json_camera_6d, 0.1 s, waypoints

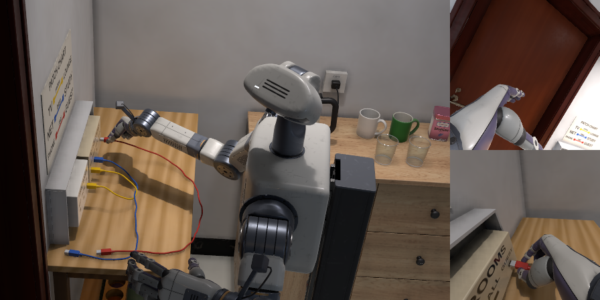R -395 -40 2405, -72 57 39, 4 -53 84, 3, tips 15 35 124, 16 59 125, 7 45 63, -10 43 56, -22 41 51. L -111 203 1281, -43 -32 85, 86 14 49, 96, tips 15 12 123, 21 -106 124, 4 -106 125, -13 -107 122, -28 -104 102. Camera 1421, 8 -83 -55
{"right": {"position": [-0.395, -0.040, 2.405], "rotation": [-0.696, -0.620, -0.362, 0.036, -0.535, 0.844], "gripper": 0.003, "thumb": [0.015, 0.035, 0.124], "index": [0.016, 0.059, 0.125], "middle": [0.007, 0.045, 0.063], "ring": [-0.010, 0.043, 0.056], "little": [-0.022, 0.041, 0.051]}, "left": {"position": [-0.111, 0.203, 1.281], "rotation": [0.270, -0.939, -0.215, 0.861, 0.135, 0.490], "gripper": 0.096, "thumb": [0.015, 0.012, 0.123], "index": [0.021, -0.106, 0.124], "middle": [0.004, -0.106, 0.125], "ring": [-0.013, -0.107, 0.122], "little": [-0.028, -0.104, 0.102]}}

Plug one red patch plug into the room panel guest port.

{"right": {"position": [-0.399, -0.039, 2.403], "rotation": [-0.696, -0.620, -0.363, 0.036, -0.535, 0.844], "gripper": 0.000, "thumb": [0.016, 0.049, 0.118], "index": [0.018, 0.044, 0.119], "middle": [0.007, 0.045, 0.063], "ring": [-0.010, 0.043, 0.055], "little": [-0.021, 0.041, 0.051]}, "left": {"position": [-0.110, 0.203, 1.281], "rotation": [0.269, -0.939, -0.215, 0.861, 0.135, 0.490], "gripper": 0.096, "thumb": [0.015, 0.012, 0.123], "index": [0.021, -0.106, 0.124], "middle": [0.004, -0.106, 0.125], "ring": [-0.013, -0.107, 0.122], "little": [-0.028, -0.104, 0.102]}}
